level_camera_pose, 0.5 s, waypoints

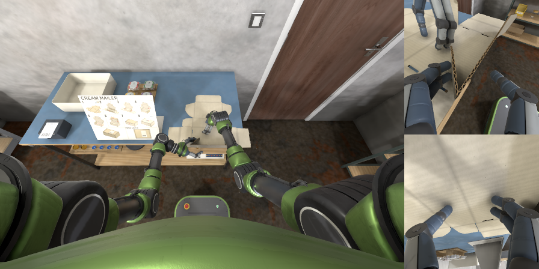R 26 874 527, -38 93 2, -17 -5 -98, 70, tips 0 -44 146, 12 43 147, -12 42 147. L -27 864 376, 77 52 38, 44 1 -90, 70, tips 0 43 145, 12 -44 147, -12 -44 146. Base. Head 0 62. Camera 1696, 0 88 47, 100 0 0
R507719382462593502483495402070t500500500i500500500m500500500 L493716344577552538544501410070t500500500i500500500m500500500 B500500500 E500500

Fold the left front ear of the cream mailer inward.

R506723380463593502482495402080t500494501i500505502 L488716345575553540546501411070t500501500i500502500
